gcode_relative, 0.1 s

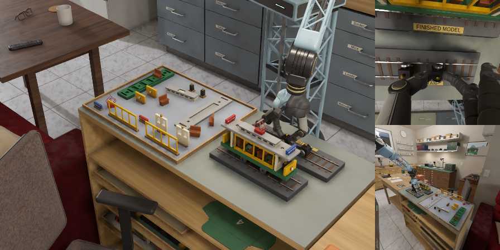R 560 628 920, 5 -5 -100, 21 -98 6, 20, tips 0 -22 175, 30 108 171, 0 21 178, -30 95 176. Camera 1608 1632 1957, -45 -69 -57, -83 56 -2

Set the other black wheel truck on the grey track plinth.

G91 G1 X0.0 Y-0.1 Z0.0 A0.3 B0.4 C0.1 S5.4
